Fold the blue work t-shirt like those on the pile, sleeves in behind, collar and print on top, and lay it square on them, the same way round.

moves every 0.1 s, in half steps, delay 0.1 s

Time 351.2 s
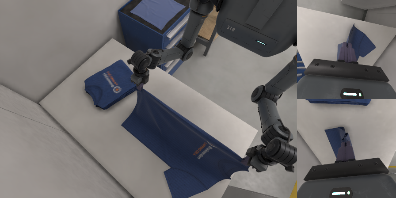C566 R477701354490598486562517577004e543692412 L602702257490599488439484422004e640692336

R485500485e488496488 L485500485 B490500500
R484498480 L484500480 B489500500
R487500479 L487500479 B487500500
R482500480 L483500478 B486500500
R481500479 L481500477 B485500500
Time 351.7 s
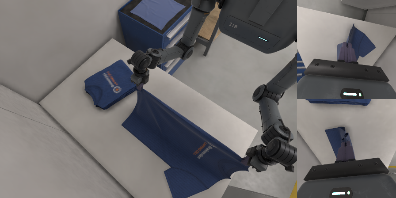C566 R477701354489599486562517577004e543690413 L602702257490599488439484422004e641691336

R481500477 L482498475 B485500500
R480498474 L482498475 B484500500
R480498476 L480500476 B484500500
R481500477 L481500477 B485500500
R481500477 L483500478 B486500500
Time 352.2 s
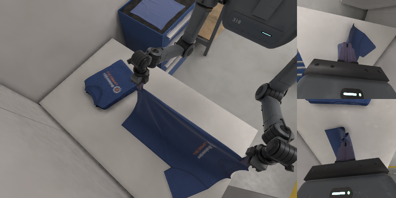C566 R477700354489599486562517577004e543688415 L602702257490599488439485422004e643688336

R481498477 L483500478 B486500501
R484500482 L484498480 B487500501
R487500484 L487500484 B489500500
R489500485 L489500485 B491500500
R490498487 L491498485 B493500500
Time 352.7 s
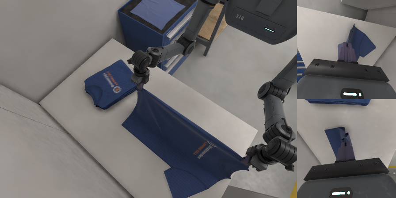C566 R477701355490599486562517577004e544685417 L602702257490599488439484422004e645686337

R493498491 L493498491 B494500500
R494500493 L496500494 B496500500
L497500497
hold
hold
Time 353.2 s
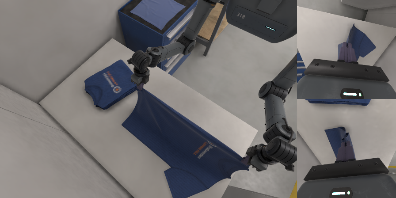C566 R477701354489598486562517577004e544684417 L602702257490599488439484422004e646685337

hold
hold
hold
hold
hold
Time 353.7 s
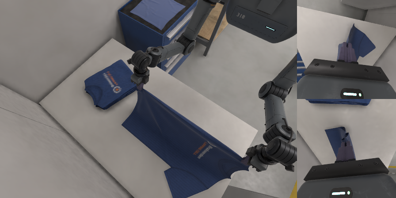C566 R477701354489598486562517577004e544684417 L602702257490599488439484422004e646685337

hold
hold
hold
hold
hold
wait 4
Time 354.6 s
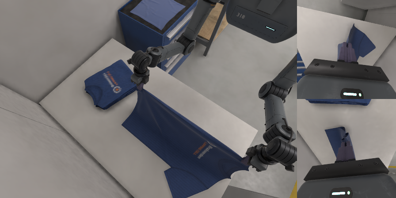C566 R477701354489598486562517577004e544684417 L602702257490599488439484422004e646685337

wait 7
Le487498505
Le475496509
Le473494508
Le474494506
Le472492504
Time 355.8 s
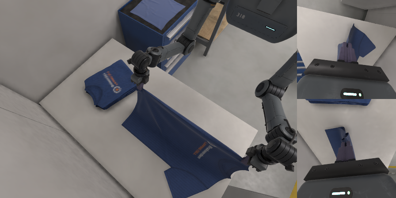C566 R477701354489598486562517577004e544684417 L602702257490599488439484422004e642684339

Le472490504
Le476490501
Re508500490
Re515498480
Re516496476
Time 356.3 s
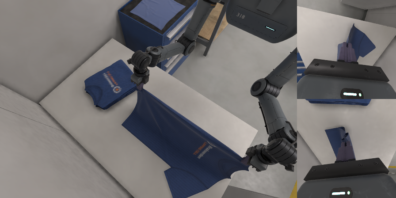C566 R477701354489598486562517577004e545684417 L602702257490599488439484422004e635682340

Re514494478
Re512494477
Re511492474
Re510490476
R497500497499500502500 L497498497499500502500
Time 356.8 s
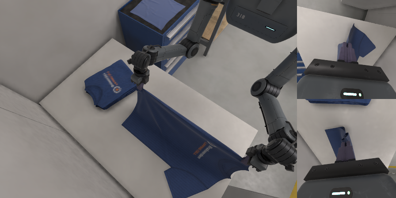C566 R477701354489598486561518577004e548683410 L602702257490599488439484422004e636682340

R494500493497500503500 L494498493497500503500
R489500491494500504500 L490498487494500504500
R486500486493500506500 L487498484491500505500
R484502482489500511500 L485496479487500510500
R483504484486500512500 L484498480485500511500
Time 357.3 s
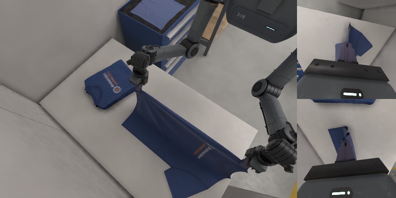C566 R475701351486597482561523576004e548682409 L600702254486598483440478423004e636682339

R490508494485500511500 L492500488485500511500
R497510501486500512500 L499504497485500511500
R511514515490500509500 L510510513487500510500
R521518528492498508500 L520518526491500507500
R525522532493500506500 L525522532493500506500
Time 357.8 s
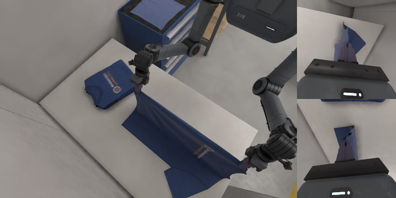C566 R474703351477593472558536573004e552686415 L599703253478593472442464427004e640685344

R527522533494500504500 L527522533494500504500
R524518532494500504500 L525520532494500504500
R523518529496500505500 L524520530494500504500
R523520529496500505500 L523520527496500505500
R523520529495500502500 L523520527497500503500
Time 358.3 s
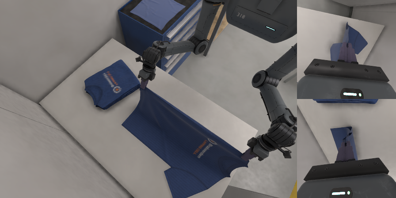C566 R481709360473590466556543571004e564691423 L606709263473590466444457429004e646690357

R521522528495500502500 L521522526497500503500
R520524524497500503500 L520524526497500503500
R518526525498500504500 L520526526497500503500
R516528524497500503500 L519528523495500502500
R517530522497500503500 L519530521495500502500
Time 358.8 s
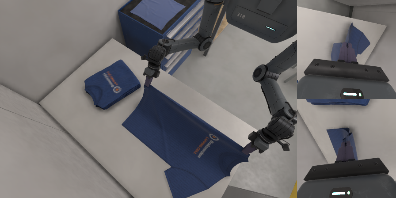C566 R487716368471588463555547569004e573693431 L612716270471588463445453431004e651692368

R519530521497500503500 L519530521497500503500
R517530522497500503500 L517530522497500503500
R514530523497500503500 L517530522497500503500
R517528522e511502546 L519528521e550502521
R518524520497500501500e510500543 L518526520
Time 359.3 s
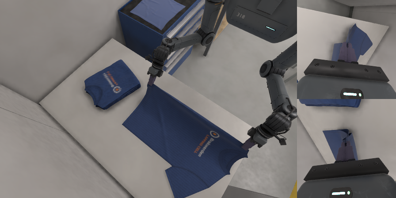C566 R492724374469587461554550568004e579694444 L617724276469587461446450432004e663694377

R513522516e511498537 L515522517497500501500
R511520515 L512518514
R510516513 L511514511
R505510509499500502500 L508512508
R502506505 L502508505499500502500
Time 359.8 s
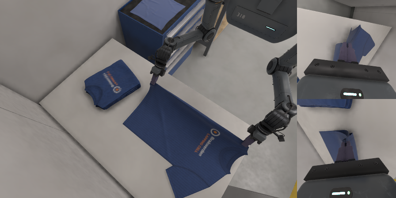C566 R495730378469586460553551568004e581693452 L620729280468586460446449433004e673693381

R503504503 L503504503
L502502501
hold
L500500500
hold
R499500502
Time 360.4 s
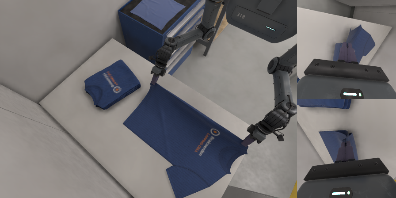C566 R496730378468586460553551568004e582693455 L621730281468586460447449433004e675693382

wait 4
R501500503 L502500501
R503502503497500501500 L503502503
R504506506 L506506507
R507510509 L509510510497500501500
R509512515497500503500 L512512512497500503500
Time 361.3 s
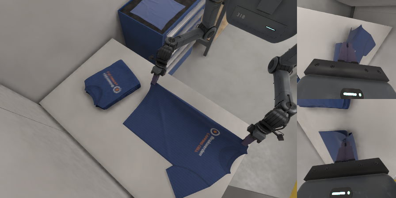C566 R496731379468585459553552567004e583693456 L621731282468586460447449433004e676693383

R512516518 L515516515497500503500
R515520521497500503500 L516518520495498502500
R516522520496500505500 L518520520495498502500
R516522520496500505500 L519522521495500502500
R515522521495500502500 L518524520494500504500
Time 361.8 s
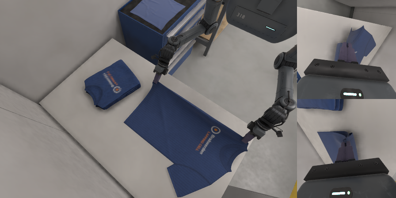C566 R500736384466583457552555566004e586691465 L625736286466584457448445434004e685690389

R516524520495500502500 L516524520e518488529
R516526520496500505500 L516524520497500503500e512490529
R515526521496500505500 L516526518494500504500e513488527
R515524521496500505500 L516526518494500504500
R514524519496502505500 L516526520497500503500
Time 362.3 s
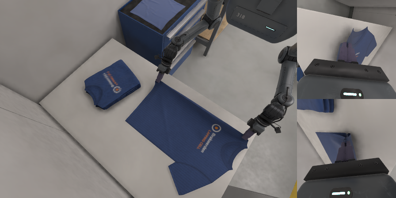C566 R504743389464581453550559563004e592687472 L629742292464581454450441437004e690687396

R516524520495502502500 L516524520497500503500
R516524520495500502500 L516522520494500504500
R517524522496500505500e524488510 L517524522494500504500
R519524523496500505500e527486509 L517524522494500504500
R517520522494500504500 L519520521494500504500
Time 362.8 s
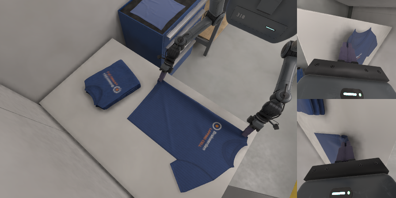C566 R508749395461578450548563561004e598684477 L633749297461578450452437439004e693683402

R515518521 L518518520
R514514519497500503500 L516514520497498503500
R512510514 L512510514
R510506513 L510508513
R507504509499500502500 L506504507
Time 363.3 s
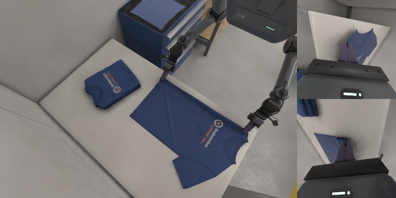C566 R513754400459575448547566558004e602681480 L638754303459575448454434441004e695680407

R504502506 L505502504
R502502501
hold
L500500500
hold
hold
